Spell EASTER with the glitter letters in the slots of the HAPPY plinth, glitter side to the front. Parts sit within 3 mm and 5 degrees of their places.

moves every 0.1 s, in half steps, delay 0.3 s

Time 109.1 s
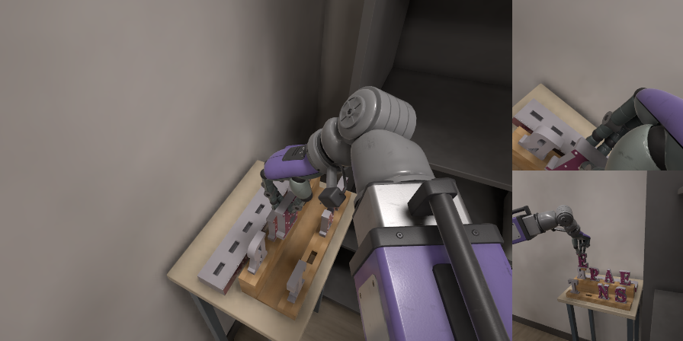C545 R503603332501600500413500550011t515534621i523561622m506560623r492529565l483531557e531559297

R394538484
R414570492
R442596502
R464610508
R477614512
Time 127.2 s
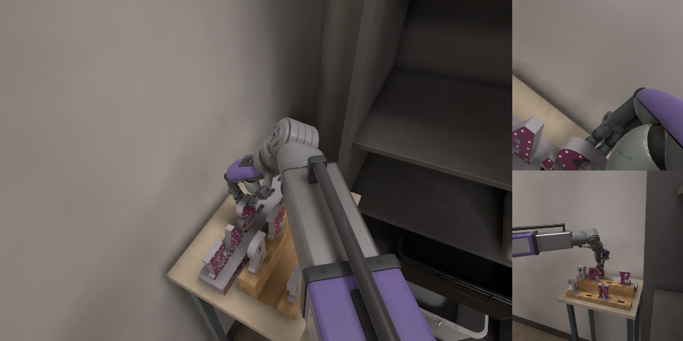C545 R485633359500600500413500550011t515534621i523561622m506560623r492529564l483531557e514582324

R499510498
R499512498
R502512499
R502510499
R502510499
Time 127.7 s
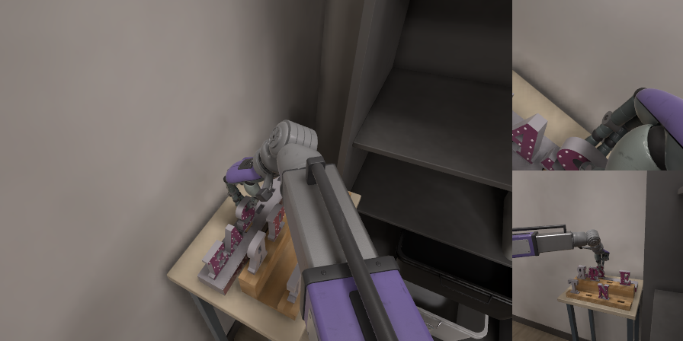C545 R484636359500600500412500547011t515534621i523561622m506560623r492529564l483531557e514585324

R499510498
R499510498
hold
hold
Rt500512496i499494499
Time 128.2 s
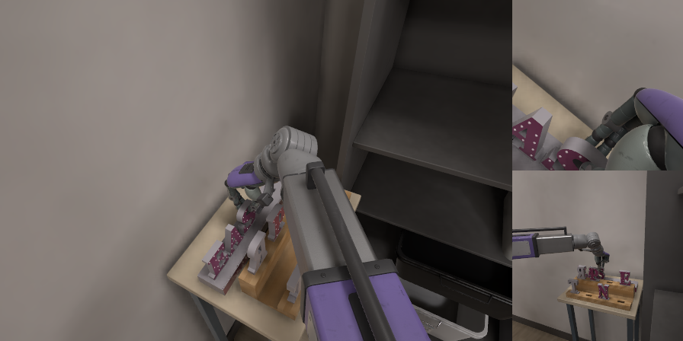C545 R484639359500600500412500548011t515534621i523561622m506560623r492529564l483531557e514587324

Rt500506498i500497499m500497498r500500499
R500498500t500499500i500500499m500501500r500500501l501500500
Ri500501500r499500500l499500500
R500496500m500501500r500500499l499500500
R501494497t500499500i500502500m500501500r500500499l500500501
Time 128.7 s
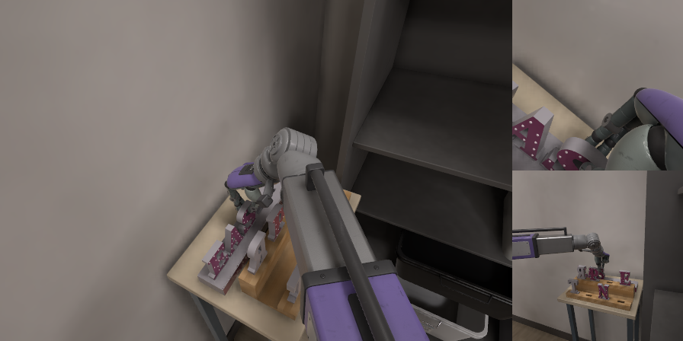C545 R484639359500600500412500548013t515533621i524561623m506561623r492529565l483531557e514587324

R501490497i500503500m500502500l501500500
R500480500500502500500t500494500i500506500m500505500r500500501l501500502
R500468500500508500500t500493500i500508500m500508500r500501505l500500505
R499454498499532498500i500506500r500501506l500500510
R502448495498558496500i500503500l500499508
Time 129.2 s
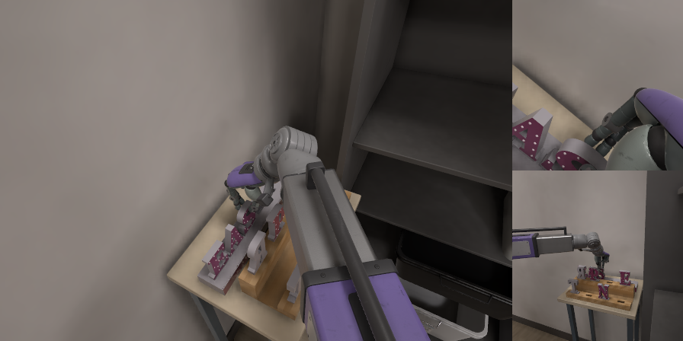C545 R484637359500600500412500548018t515531622i524565623m506564623r492529565l483531557e514586324

R503444492498572496500r500500506l500501507
R507444491498576496500r499500505
R508448484497576497500r499500504l500502505
R514452477497578497500r499501503l500501502
R519460468497576499500r500501502l500501502
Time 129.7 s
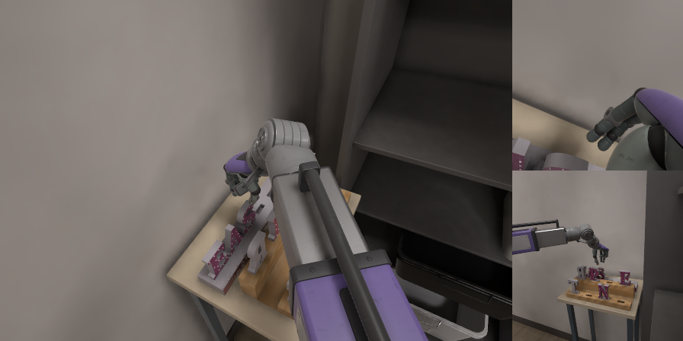C545 R485626358502600498441503580030t515525622i524570623m506571623r492530574l482531567e508575314

R525470461497576499500l500501502
R529482455495578498500r500501501
R529494455495578498500
R531504455496578500500l501500501
R530510453496576500500
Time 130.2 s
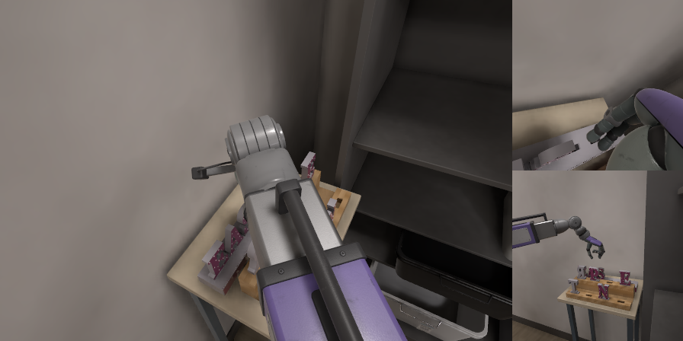C545 R490617350499600493501507600031t515525622i524570623m506571623r491531578l481533570e501568302

R531514455494576500500
R529516455494578500500
R529520455494578502500
R531520455496578502500
R531522455496576502500
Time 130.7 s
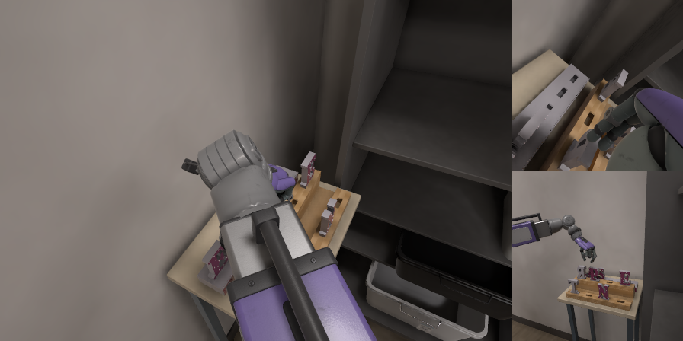C545 R496619340494599492555510583031t515525622i524570623m506571623r491532579l482532571e496569296

R529520455494576502500
R528520454495576504500
R528520454497578503500
R530522453497578503500
R528522454497578503500
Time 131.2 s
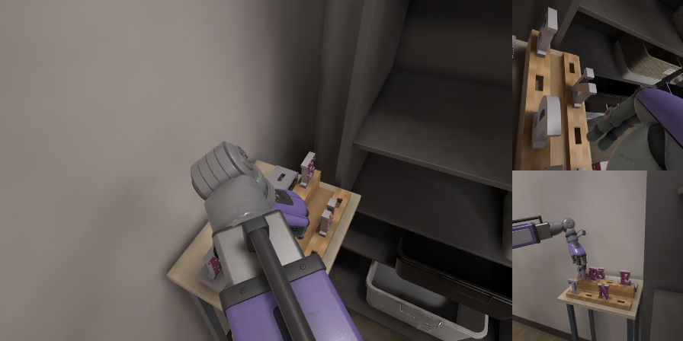C545 R503624329486599497595515527031t515525622i524570623m506571623r491532579l482532571e494572296

R527524456498576505500
R523528462500572504500
R517528473499554503500
R509526485498536501500
R504516494498518501500
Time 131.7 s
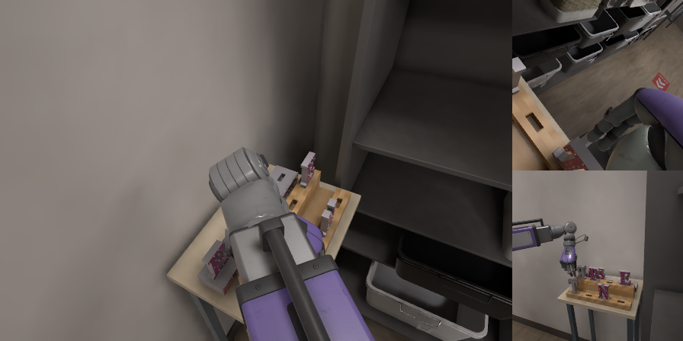C545 R510630319483598507592519466031t515525622i524570623m506571623r491532579l482532571e499576297

hold
hold
hold
R500512500t500503500i500496500m500496500
R500526500t500506501i500492500m500493500
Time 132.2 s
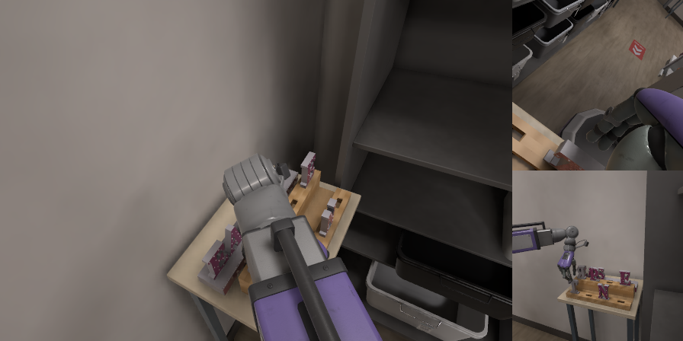C545 R511634317484598510585519451031t515525622i524570623m506571623r491532579l482532571e500579299

R500534500t500509500i500489499m500490500
R499528498t500510500i500494499m500495500
R499516498t500505500i500495499m500495500
Rt501501499i500501500m500499499
R500500500t501506497i499497499m500496498r500499497l501500498
Rt502512495i499495499m499494497r500499496l501499496
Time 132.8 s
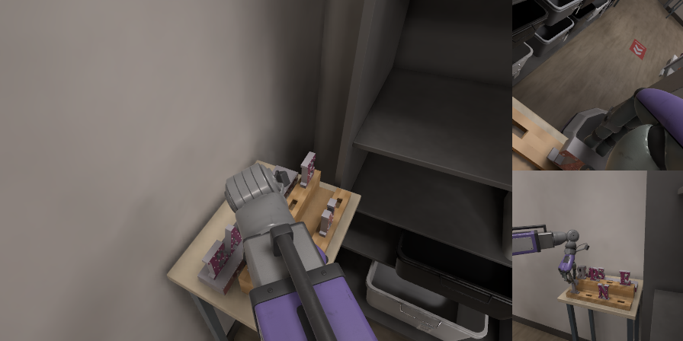C545 R511639317484598509585519451014t515532622i524561623m506562623r491532579l482532571e500584299

Rt502514495i499493499m499493498l502499496
Rr500499496l502499496
Rt501513495i499493498r500499496l502500496
Rm500493497r500499496l501499496
Rt501514495r500499496l501499496
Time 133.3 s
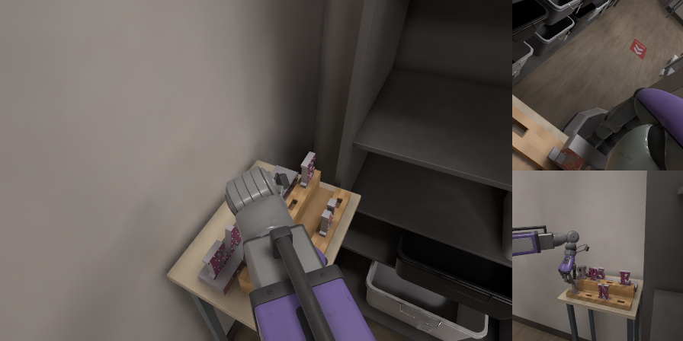C545 R511640317484598509585519451012t515533621i523561623m506561622r491531576l482532567e500584299

R500488500r500499496l500499496
R500468500
R501444502500482500500r500499496l500500498
R500428504500456500500r500499496l500501498
R499418507500434500500
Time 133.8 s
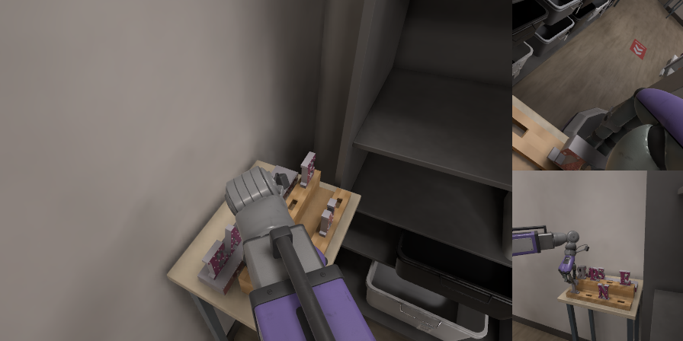C545 R511640317484598509585519451012t515533621i523560622m506560623r492529571l484530561e500584299

R496414512500424500500r500500496l500501498
R494416522500420500500
R490418532502420499500
R485424543501420497500r500501497
R482434551501422497500
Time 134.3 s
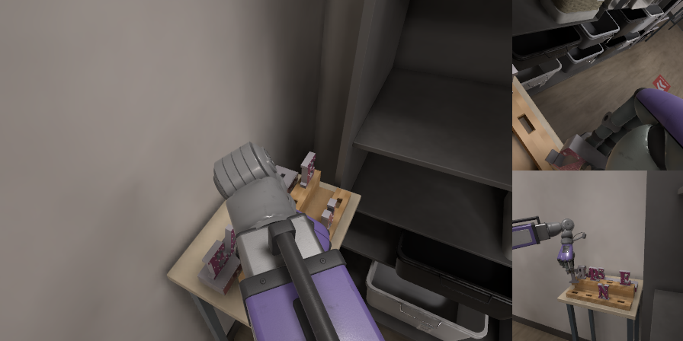C545 R510621319481598501598519491012t515533621i523560622m506560623r492528566l483531557e500567293

R479444563502422499500
R475456571503422501500
R474470578503422501500
R471482581502420499500
R472492583503420501500
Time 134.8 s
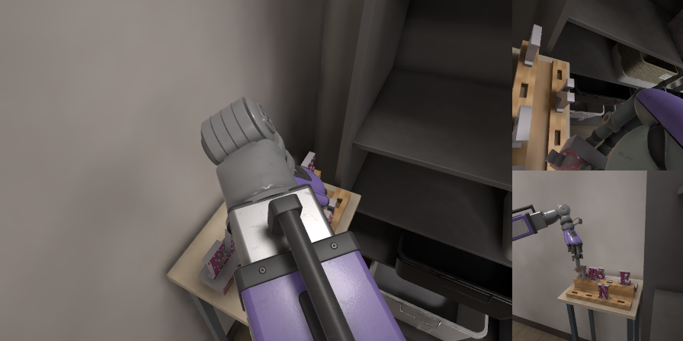C545 R507605329485598490586518548012t515533621i523560622m506560623r492529564l483531556e500557294

R472500583503422501500
R472506583503422501500
R469512582504422500500
R471520581503422503500
R472528579503422503500
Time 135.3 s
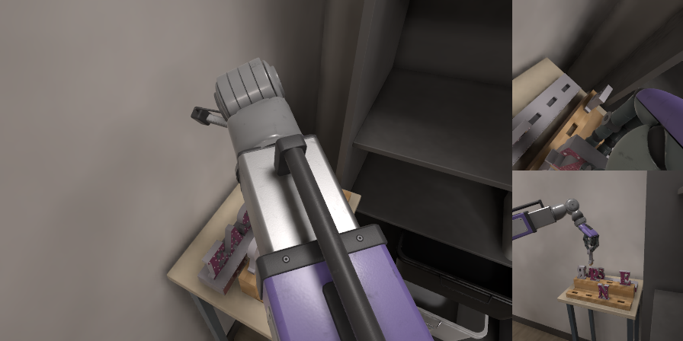C545 R499601350495598483532518593012t515534621i523560622m506560623r492529564l483531556e503553309

R476540568503422503500
R480556556503420503500
R486572538502422504500
R492582523501422502500
R497584508501424502500
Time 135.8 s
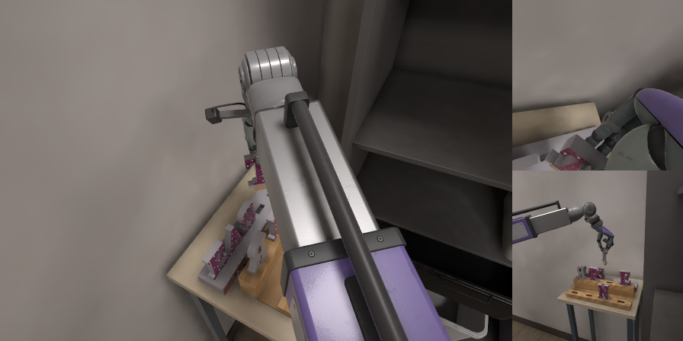C545 R494607367505599484475517595012t515534621i523560622m506560623r492529564l483531556e506557325

R500580500502428504500
R499570498502444504500
R499552498501468502500
R501532497
R501514497
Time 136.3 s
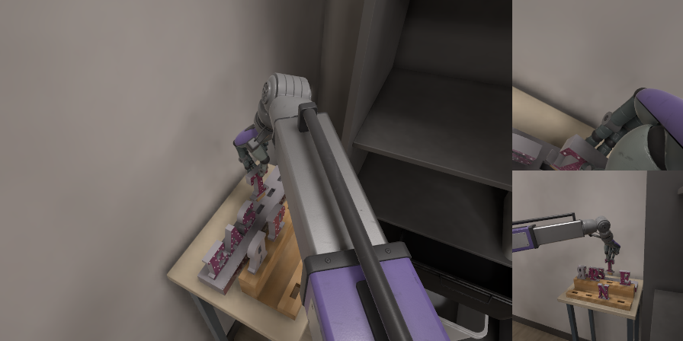C545 R492627373513599491419515557012t515534621i523560622m506560623r492529564l483531556e513576340

R501504497500500500500
hold
hold
hold
R498500496501500502500t500513495
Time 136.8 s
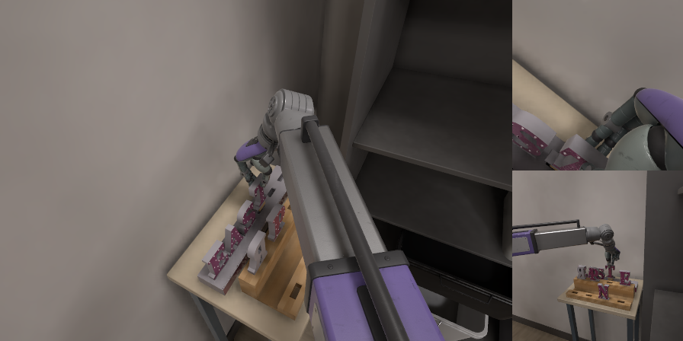C545 R492633373513599493414515549012t515534621i523560622m506560623r492529564l483531556e514580341

R498504496502500504500
R500508496
R501510497
R499510498
R499510498
R499510498
R502510499
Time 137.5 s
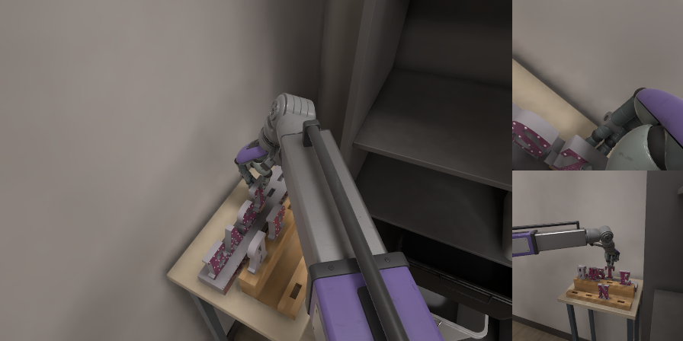C545 R491635372512599493414514549012t514534621i523560622m506561623r492529564l483531556e514582340

R502510499
R501510497t502512496
R499508498
R499504498
hold
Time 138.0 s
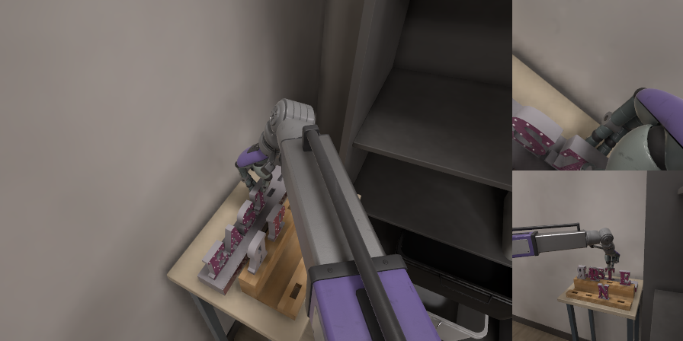C545 R492638372512599493414513549012t514534621i523560622m506561623r492529564l483531556e514584340

hold
Rt501509497i499495499m500495498r500500499
R502498499t500503500i500499500m500499500r500500499
Rt500499500i500501500m500501500r499500500
R500496500r499500500
R499494498t500499500i500501500m500501500r500500499
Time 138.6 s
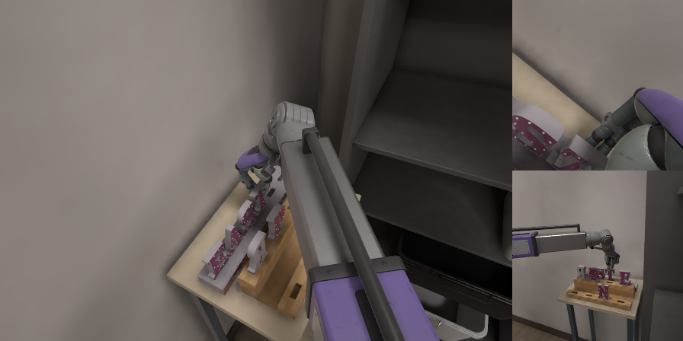C545 R491639372512599493414513549012t514533621i523560622m506561623r492529564l483531556e514585340

R499490498i500501500m500501500r500500499
R501482497t500496500i500504500m500504500r500500501l500500501
R504472498t500493500i500508500m500508500r500500503l500500504
R518454506503500503500t501494500l500500506
R537440515504500505500r500501509l500500507
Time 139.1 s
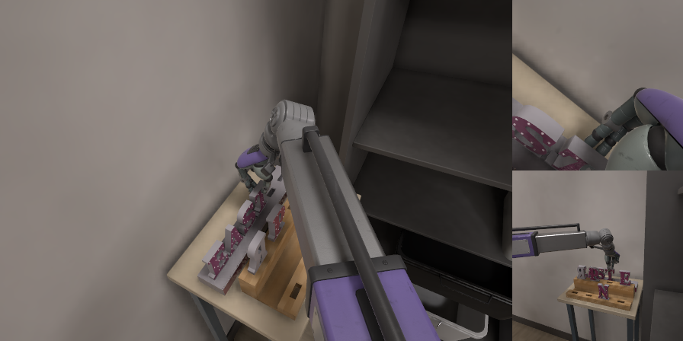C545 R491638372512599493414514549016t514531622i524562623m506563623r492529564l483531556e514584340

R564444523506500508500r500501506l500501509
R581458529504500509500
R593468535504500509500r500501503
R593470535504500509500r499501503
R590472534506500508500r499501503l500501502
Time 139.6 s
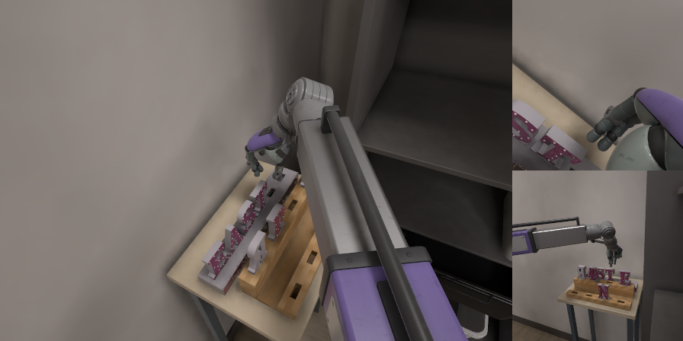C545 R500627375508600496414509550030t515525622i524570623m506570623r492530573l482531565e521576341

R580478530505500507500r499501503l500501502
R554496521
R530512509501500502500r500500501
R509516501l500500501
hold
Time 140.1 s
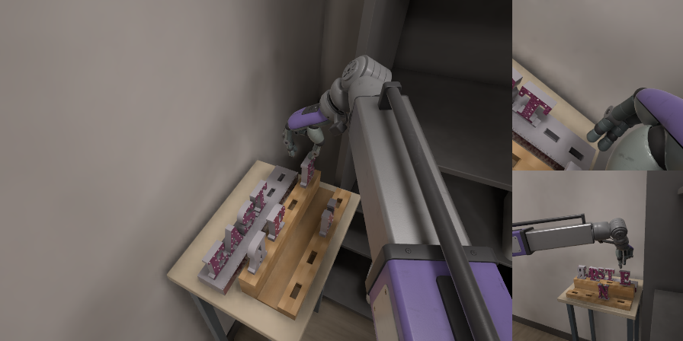C545 R522621384501600500413501550030t515525622i524570623m506570623r491531578l482533569e545572349

hold
hold
R499512498t500501500i500501500m500498500l501500501
R499524498t500505500i500498500m500495500
R499532498t500508500i500494500m500491500
R499526498t500511500i500491500m500490500l500500501
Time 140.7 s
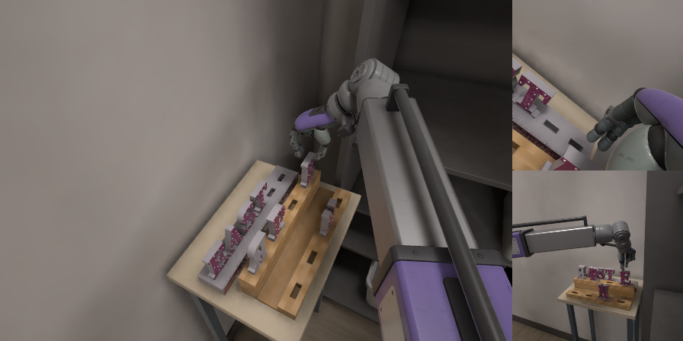C545 R523623384500600500413500549030t515525622i524570623m506570623r491531578l482533570e546574349

R499516498t500504500i500491500m500495500
Rt500504500i500497500m500496500
Rt500498500i500497500m500500499
Rt500503499i500501500m500497499
Rt501509497i499497500m500495498r500499497l501500498
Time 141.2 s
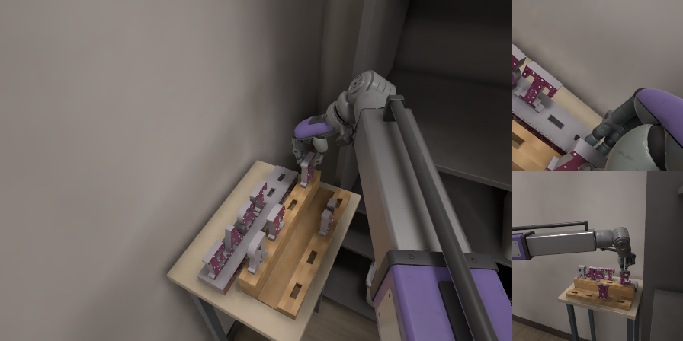C545 R523629384500600500413500549014t515533622i524562623m506561623r491531579l482532570e546579349

Rt502515494i499495499m499492497r500499496l501499496
Rt502515494i499494498l502499496
Rt501515495i499493499m499491497r500499496l502499496
Rr500499496l502500496
R500488500r500499496l501499496
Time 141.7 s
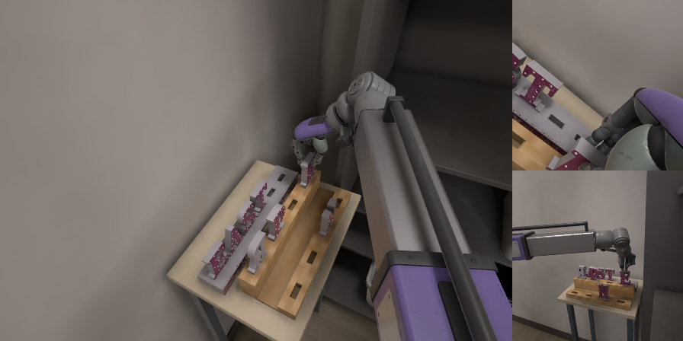C545 R523630384500600500413501549012t515534622i523561623m506560623r491531577l482532568e546579349

R500472500r500499496l501499496
R496448500r500499496l500499496
R488426498
R468430500r500499496l500500498
R438464506r500499496l500501498
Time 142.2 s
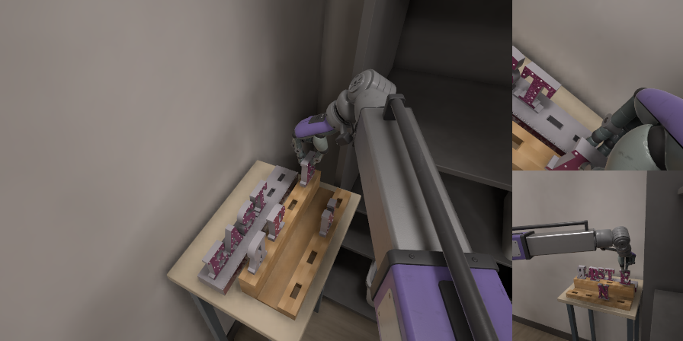C545 R523627385500600500413500550011t515534622i523560622m506560623r492529571l484530561e546575349

R416508511
R413538510r500500496
R424558504503502501500
R440568492
R462562486
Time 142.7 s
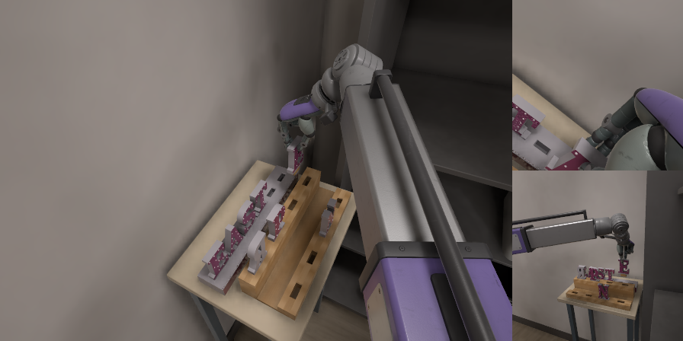C545 R512618386501600499413501549011t515534622i523560622m506560623r492528567l483531557e537569351

R479546485
R493526488
R498510494
hold
hold
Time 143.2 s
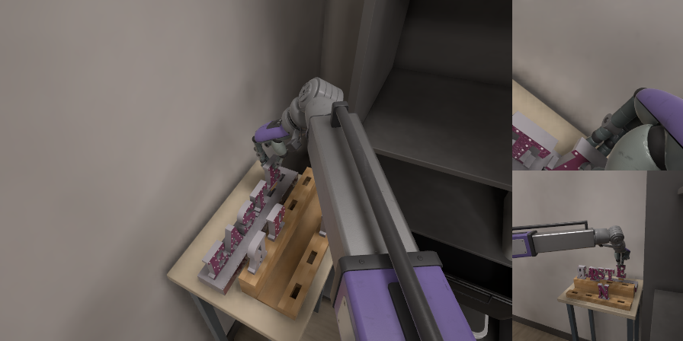C545 R499633385500600500414500550011t515534622i523560622m506560623r492528566l483531557e526582349

R499500498500498500500
R497504497500494500500
R497506497502494499500
R499508498
R501510497
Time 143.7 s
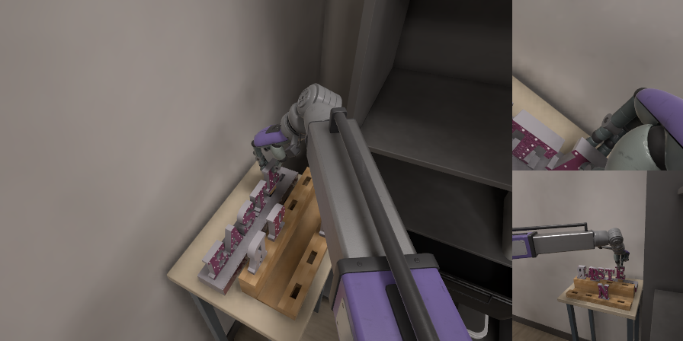C545 R499634385500600500413500550011t515534622i523560622m506560623r492528566l483531557e526583349

R499512498
R499510498
R499510498t500515494r500501498
R501510497
R501510497
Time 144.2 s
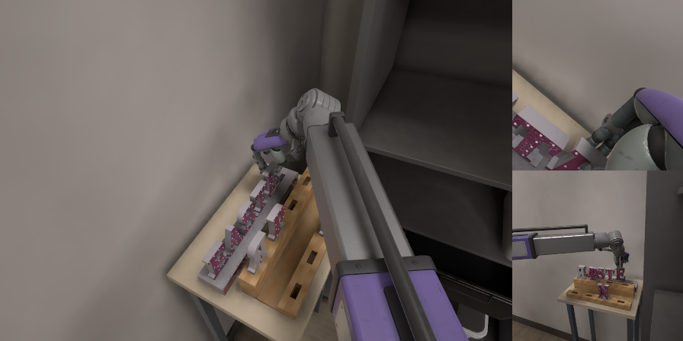C545 R499637385500600501412500548011t515534622i523560622m506560623r492528566l483531557e525585349

R499508498
R500504500
hold
hold
Rt501514495i499495499r500500498
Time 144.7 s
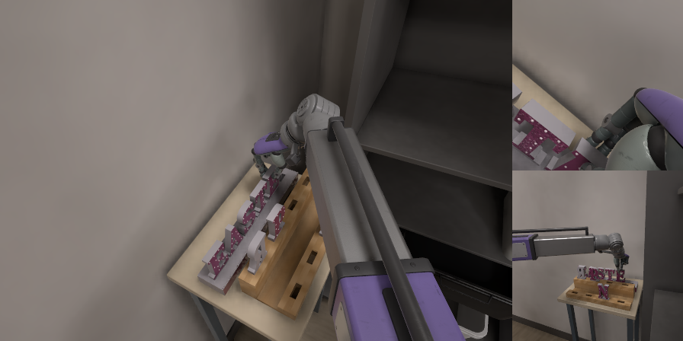C545 R499639384500600501412500548011t514534622i523560622m506560623r492529565l483531557e525588349

Rt500507498i500498499m500496498r500500499
Rt500499500i501500500m500501500r499500500l499500500
R499498498i500501500r499500500l500500501
Rm500501500r500501500l501500500
R499494498t500500499i499501500m500501500r501500500l501500500
R500490500t500499500i500502500m500502500
R500478500500502500500t500495500i500506500m500505500r500500501l500500502
R501468497500508500500t500492500i500509500m500509499r499500504l499501505
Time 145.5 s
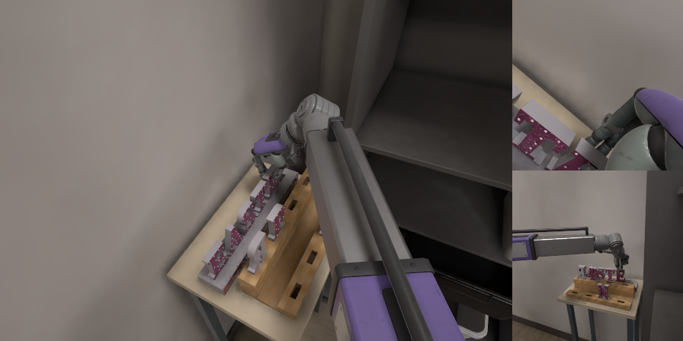C545 R499639385500600501412500548015t515532622i523562623m506562624r492529566l483531557e525587349

R500456494499530498500t500494500i500507500r499499506l499500506
R497452488497556497500r499502508l500500509
R495454478497572497500r500502506l500500505
R495460467497576497500r500502505l500500506
R495472457497576497500r500501503l500500504
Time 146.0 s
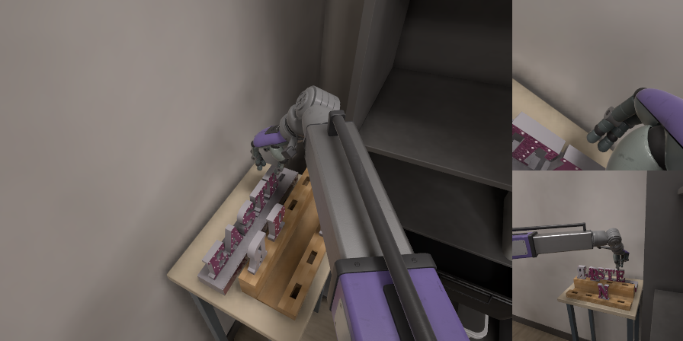C545 R499632384501600500419501558030t514525622i523570623m506570623r492528570l482531561e525583347

R493480453497578497500r500501503l500501505
R494490448497576497500l500501502
R494492448497576497500l500501502
R493492447497578497500
R494492448496578500500
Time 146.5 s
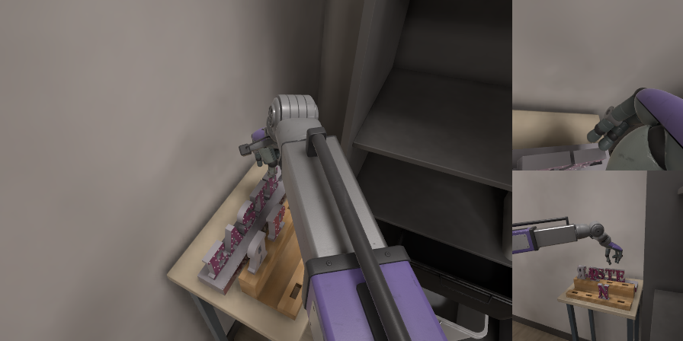C545 R497625374501600495475505597031t514525622i523570623m506571623r491531578l482532570e511574326

R494492448496576500500
R496492448496576500500
R495492446496578500500
R496492448494578502500
R496494448494576502500
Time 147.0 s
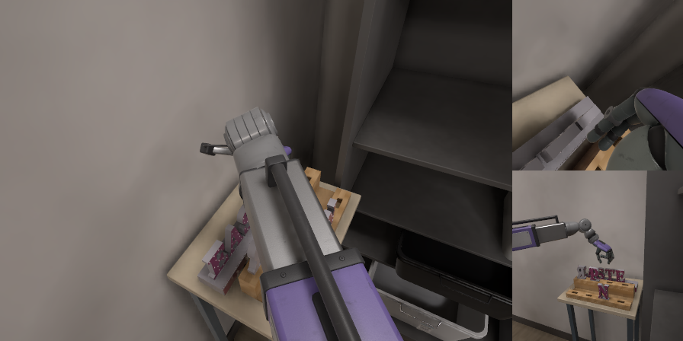C545 R496623362497600492538508592031t514525622i523570623m506571623r491531579l482532570e497572314

R496494448494576502500
R495494446494576502500
R495492446495576504500
R495492446497578503500
R495492446497578503500
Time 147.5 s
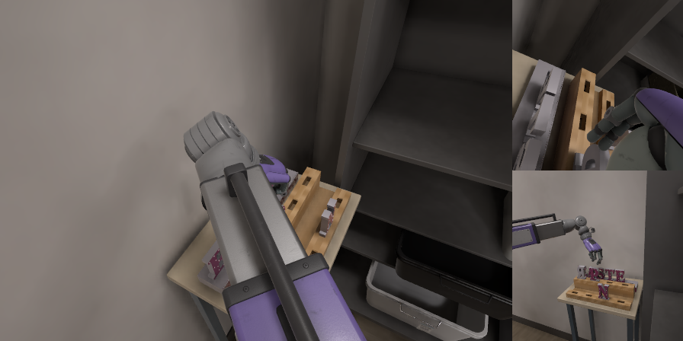C545 R494622349489599494585512551031t514525622i523570623m506571623r491531579l482532570e487570311

R495494446498576505500
R495494446498576505500
R496498448498574505500
R495504452498572505500
R497514467497554503500
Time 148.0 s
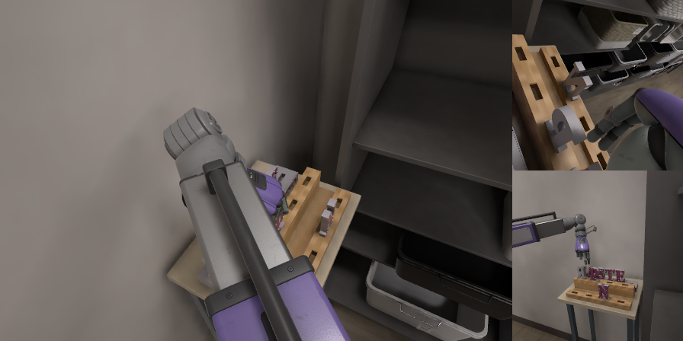C545 R493620338484599502599516496031t514525622i523570623m506571623r491531579l482532570e483569311

R499518481499536503500
R499514492498518501500
hold
R499500498498500501500
hold
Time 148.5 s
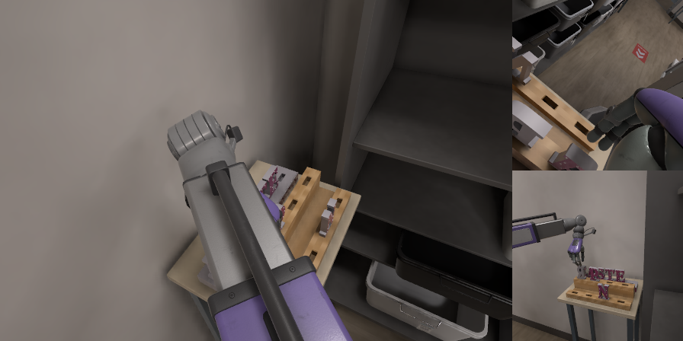C545 R492623330484598510585519452031t514525622i523570623m506571623r491531579l482532570e484570312

hold
R500514500t501503500i501498500m500497500
R500526500t501507500i501495500m500494500
R502532499t500510500i500491500m500491500
R502528499t500510500i500490499m500490500
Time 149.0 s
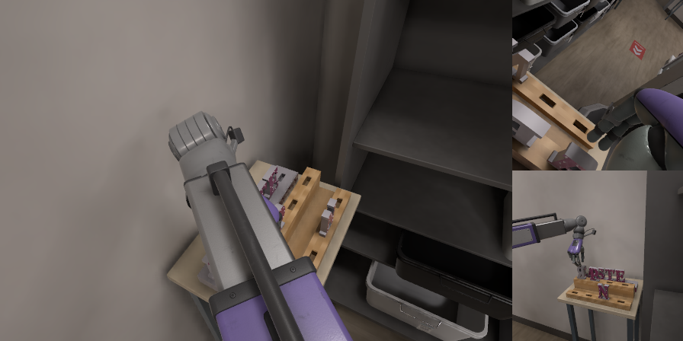C545 R492624330484598509585519451030t515525622i523570623m506571623r491531579l482532570e484571312

R502516499t500503499i499499500m500499500r500500499
Rt501508497i499497499m500497498r500499496l501500498
Rt502514494i499496499m500495497l501499496
Ri499493498m500493497r500499496l502499496
Rr500499496l502499496
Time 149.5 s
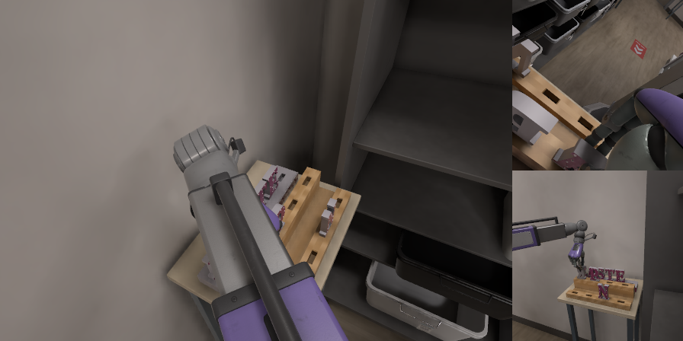C545 R492629330484598509585519451015t515533622i524563623m506563623r491531578l482532570e484576312

Rr500499496l501500496
Rt501511496r500499496l501499496
Rr500499496l501499496
Rr500499496l501500496
R500488500
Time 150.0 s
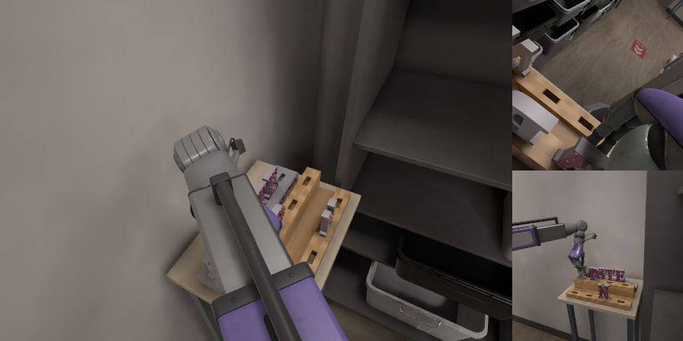C545 R492629330484598509585519451012t515535621i523562622m506562622r492530572l483531563e484576312

R500468500r500499496
R501444502501484502500r500499496l500500498
R503426503500458500500
R504416509500434500500r500500496
R507414517499424498500
